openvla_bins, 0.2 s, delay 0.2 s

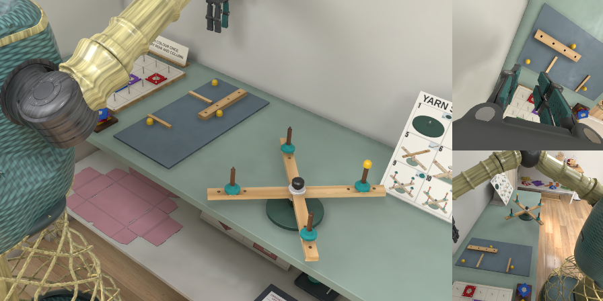R -29 -431 2007, -3 80 60, -50 51 -70, 35. Base. Camera 1109, 2 -80 -60

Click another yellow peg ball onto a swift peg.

129 128 127 128 128 128 80 128 128 128
